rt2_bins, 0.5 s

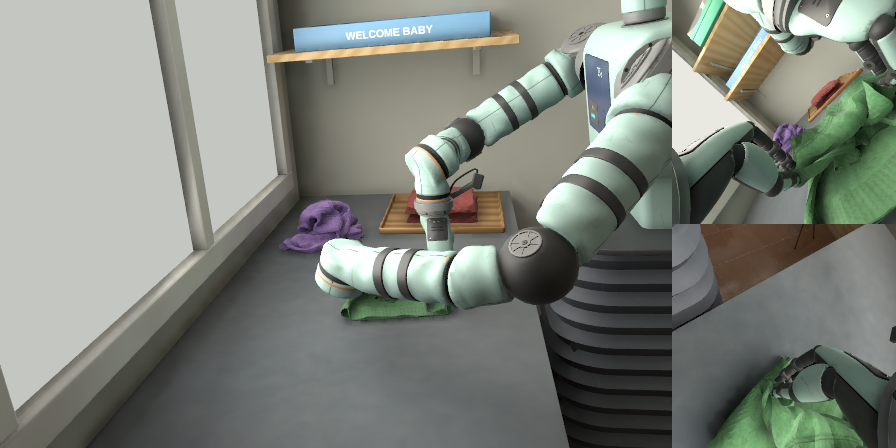R 363 79 848, 1 -55 -83, -3 83 -55, 0, tips 13 41 104, 17 52 105, 4 50 105. L 519 119 849, 10 -54 -83, -14 82 -55, 0, tips 12 -27 104, 17 -39 104, 6 -40 105. Base. Camera 323 1092 1290, 21 -92 -32, -98 -19 -9

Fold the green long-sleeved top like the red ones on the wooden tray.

0 128 139 110 123 127 129 255 128 128 128 128 128 128 128 128 128 127 138 110 123 127 128 255 128 128 128 128 128 128 128 128 128 128 128 128
